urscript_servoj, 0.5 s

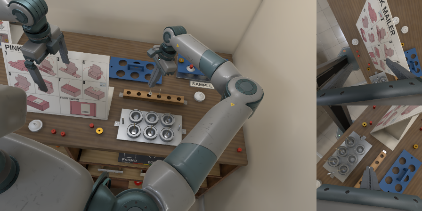R joints 90 27 -97 83 -74 80 -82, 643 -103 147, -18 18 -97, 71 70 0, 1. L joints 91 46 -71 132 104 -104 -1, 436 202 290, -1 0 -100, 100 0 -1, 128. Torso joints 789. Base. Camera 25 -244 950, 54 8 -84, 32 -94 12
servoj([1.5733, 0.4766, -1.6976, 1.4401, -1.2966, 1.3992, -1.4269]) # right
rq_move(253) # right
servoj([1.5954, 0.8010, -1.2422, 2.3119, 1.8232, -1.8082, -0.0250]) # left
rq_move(0) # left
set_torso([0.789])
set_base([0.000, 0.000, 0.0000])

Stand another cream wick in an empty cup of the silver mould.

servoj([1.5708, 0.6824, -1.7069, 1.8146, -1.3528, 1.3523, -1.2612]) # right
rq_move(255) # right
servoj([1.5946, 0.8009, -1.2429, 2.3094, 1.8221, -1.8087, -0.0278]) # left
set_base([0.000, 0.000, 0.0004])
